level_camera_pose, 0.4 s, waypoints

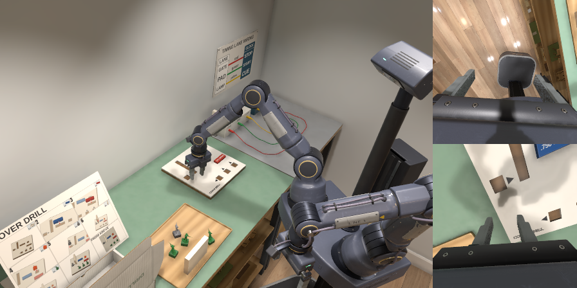R 22 1154 1299, 0 100 0, 79 0 61, 44. L 291 915 641, 0 100 0, -42 0 91, 110. Base. Camera 1236, 6 60 80, 100 -10 0
R505789575500600500579500561044 L573729410500600500458500591110 B500500500

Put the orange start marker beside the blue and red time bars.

R494786552501600500536500593044
